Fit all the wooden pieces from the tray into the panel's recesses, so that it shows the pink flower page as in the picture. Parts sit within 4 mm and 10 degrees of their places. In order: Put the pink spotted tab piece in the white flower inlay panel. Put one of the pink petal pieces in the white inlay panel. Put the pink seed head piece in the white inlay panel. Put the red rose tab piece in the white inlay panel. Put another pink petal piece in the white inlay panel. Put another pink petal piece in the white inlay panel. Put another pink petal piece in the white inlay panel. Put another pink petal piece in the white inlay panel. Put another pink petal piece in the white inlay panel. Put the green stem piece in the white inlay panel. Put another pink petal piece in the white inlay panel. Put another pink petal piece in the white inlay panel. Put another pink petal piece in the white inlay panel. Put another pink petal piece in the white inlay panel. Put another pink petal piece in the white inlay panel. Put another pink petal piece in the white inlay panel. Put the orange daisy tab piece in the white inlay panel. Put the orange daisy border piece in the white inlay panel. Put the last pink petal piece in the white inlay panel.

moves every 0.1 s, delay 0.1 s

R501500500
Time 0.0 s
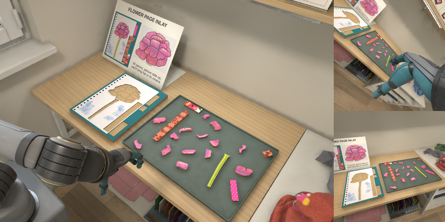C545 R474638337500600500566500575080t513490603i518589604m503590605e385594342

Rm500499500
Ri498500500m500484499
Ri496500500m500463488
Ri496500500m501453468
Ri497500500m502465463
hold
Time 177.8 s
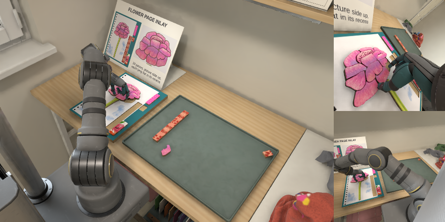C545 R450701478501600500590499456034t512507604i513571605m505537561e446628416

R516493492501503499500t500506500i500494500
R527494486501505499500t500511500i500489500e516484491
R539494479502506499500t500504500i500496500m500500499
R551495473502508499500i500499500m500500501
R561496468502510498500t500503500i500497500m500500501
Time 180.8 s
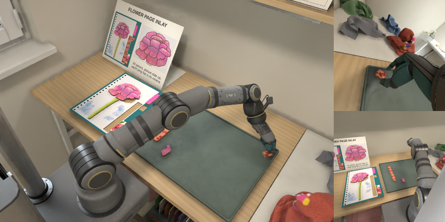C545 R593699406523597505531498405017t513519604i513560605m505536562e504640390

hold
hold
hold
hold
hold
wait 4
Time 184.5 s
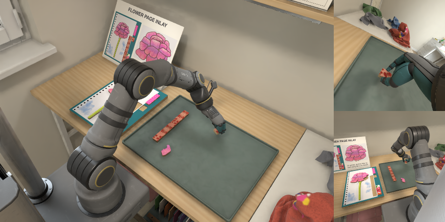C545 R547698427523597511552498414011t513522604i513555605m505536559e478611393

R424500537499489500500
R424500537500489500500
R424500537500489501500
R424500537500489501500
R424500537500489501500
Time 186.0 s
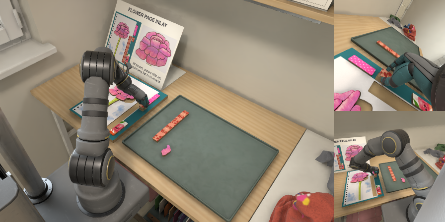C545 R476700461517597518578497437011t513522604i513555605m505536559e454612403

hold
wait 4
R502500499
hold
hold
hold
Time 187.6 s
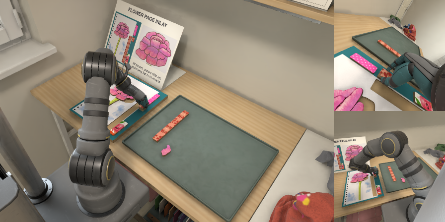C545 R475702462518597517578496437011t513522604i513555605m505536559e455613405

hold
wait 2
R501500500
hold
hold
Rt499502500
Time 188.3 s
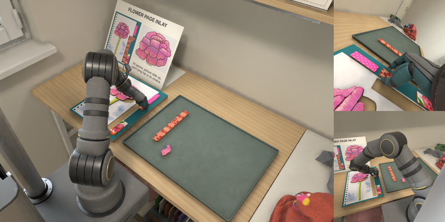C545 R475703462518597517578496438011t513522604i513555605m505536559e455614405

Rt500501500i500499500
Rt500499500i500501500
Ri500502500
Rt500498500i500502500
Rt500498500i500502500
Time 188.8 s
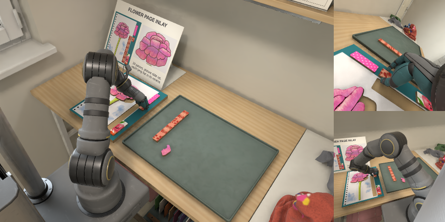C545 R475703462518597517578496438013t512521604i513557605m505536559e455614405

Ri500503500m500500501
Rm500500502
hold
R500495499m500500502
R501490499m500500502
R504488497500500501500
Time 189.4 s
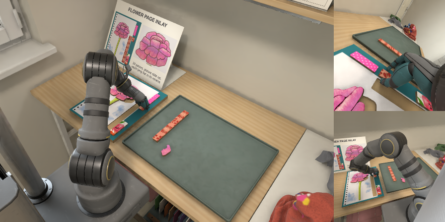C545 R475703462518597517578496437016t512519604i513560605m505536561e455613405

R510489493499500502500t501498500i500501500
R519491486497501503500
R529491480495501504500
R539492472493501506500
R548494466492501507500
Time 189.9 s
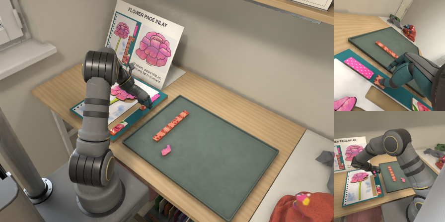C545 R481699458515598514578497437018t513518604i513561606m505536562e458610400

R552497461491501508500
R553500461491502508500
R547502465492502508500
R539504472493501507500
R528505479
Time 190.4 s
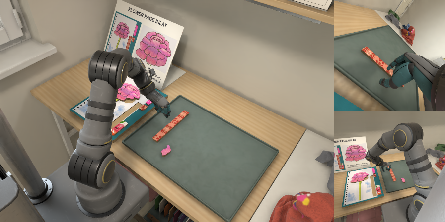C545 R498698445506600504577498436019t513517604i513561606m505536562e463607395

R519505486497500503500
R511504492
hold
hold
hold
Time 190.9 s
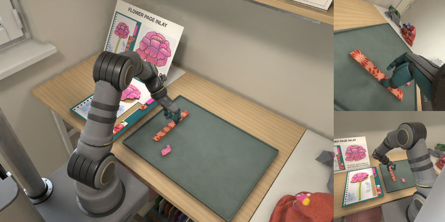C545 R506700439502600499577498436019t513517604i513561606m505536562e466607394

hold
R500504500
R500508500
R500513500
R500515500
R500514500
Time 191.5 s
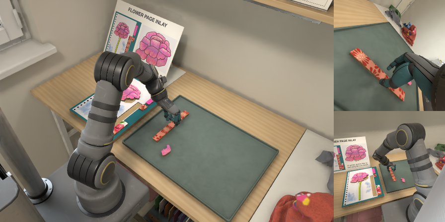C545 R506703439502600499577498436019t513517604i513561606m505536562e467607395

R500511499t500503500i500497500
Rt500505500i500494500
hold
Rt500504500i500494500
Rt500501500i500497499
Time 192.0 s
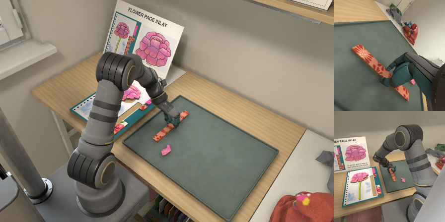C545 R506706439502600499577498436013t513521605i513557606m505536562e467609397

Rt500502500i501496499m500500499
Rt500503499m500500498
R500495500i500497499m500500497
R500490500
R499484501499497500500
R498481502499494500500
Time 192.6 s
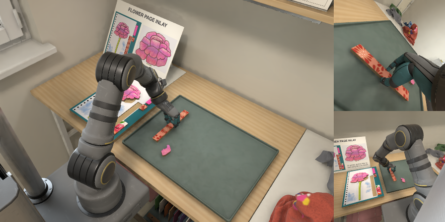C545 R506704439502600499577498436013t513521604i513556605m505536559e467608396

R494480504499487500500
R491482505500480500500e493486482
R486486507500471500500
R484490509500465500500
R480494511500459500500
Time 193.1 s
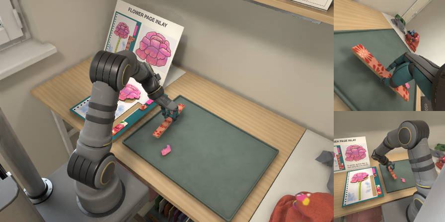C545 R503698441502600499587498451013t513521604i513556605m505536559e464604391

R478497512500455500500
R477499512500452500500
R476499511500451500500
R476499510500451500500
R475499509500451500500
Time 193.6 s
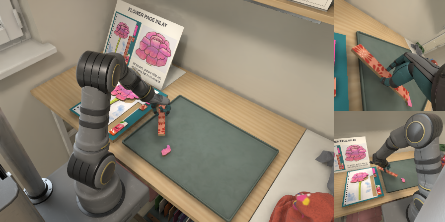C545 R495697445503600500600497508013t513521604i513556605m505536559e459599382

R475500509500451500500
R474500508500451501500
R474500507500451501500
R474500506500451501500
R474500505500451501500
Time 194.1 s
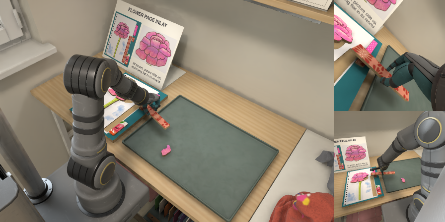C545 R485697449502600501574497568013t513521604i513556605m505536559e456596374

R474500504500451501500
R474499503500451501500
R474499502500451501500
R473500501500451501500
R473500500500451501500
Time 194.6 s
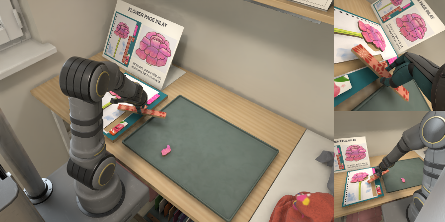C545 R474697451501600502516498599013t513521604i513556605m505536559e456595371

R473500500500451500500
R473500500500452500500
R475501499500455501500
R477501499500458501500
R481502499500465501500
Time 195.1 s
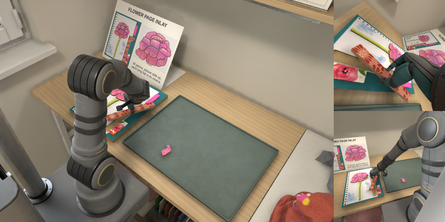C545 R462697450500600502448498585013t513521604i513556605m505536559e460597376

R484504499500471500500
R488506499500479500500
R492506500500486500500
R496506500
hold
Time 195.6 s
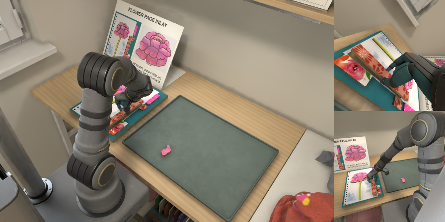C545 R457699450499600502423498564013t513521604i513556605m505536559e462599380

R500503500
hold
hold
hold
R501501500499499499500
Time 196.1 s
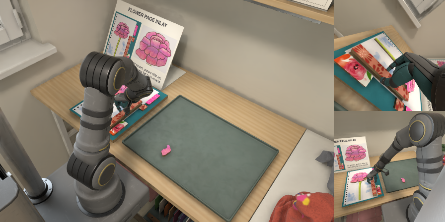C545 R456700450499600502422498562013t513521604i513556605m505536559e463599381

R500503500498499498500
R500506500
R500508500
R500507500
R500506500
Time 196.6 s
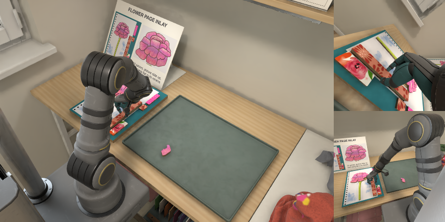C545 R456702450501600500421500561013t513521604i513556605m505536559e463600383

hold
R501502500
hold
R501500500
hold
hold
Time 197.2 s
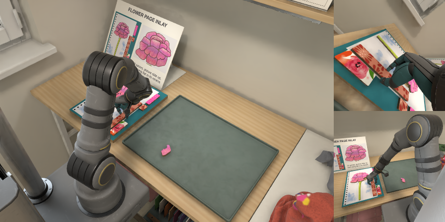C545 R456703450501600500421501562013t513521604i513556605m505536559e463600384

Rt499502500i500499500
R501500500499500500500t499500500i500499500
Rt500499500i500501500
Rt501498500i500502500
R500499500500500500500t501497500i500503500
hold
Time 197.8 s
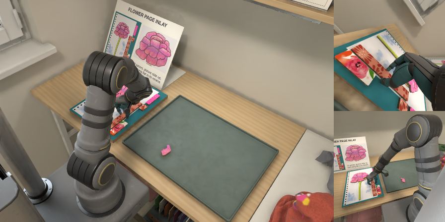C545 R456703450501600499421501561014t513520604i513557605m505536559e463600384

Rt500499500i500502500
Ri500502500m500500502
R501497500
R501493499
R503489498m500500502
